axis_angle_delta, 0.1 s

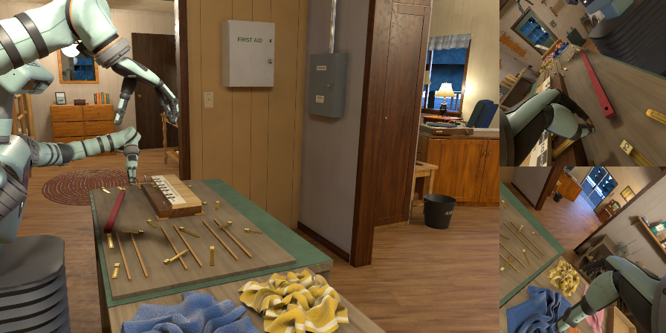R 379 -411 421, 0 0 -100, 100 0 0, 81, tips 13 -10 103, 18 89 104, 3 90 105. L 449 488 60, -6 0 -100, -5 100 0, 1, tips 12 -29 105, 14 -49 105, 5 -38 52. Base. Camera 258 -1178 506, 39 89 -23, 92 -40 1

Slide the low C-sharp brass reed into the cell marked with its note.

right position: 0.0 0.0 0.0
left position: 0.7 0.1 -0.1; gripper: 0.0; thumb: 0.1 -1.0 -0.3; index: 0.1 1.0 -0.3; middle: 0.0 0.0 0.1
base: 0.0 0.0 0.0
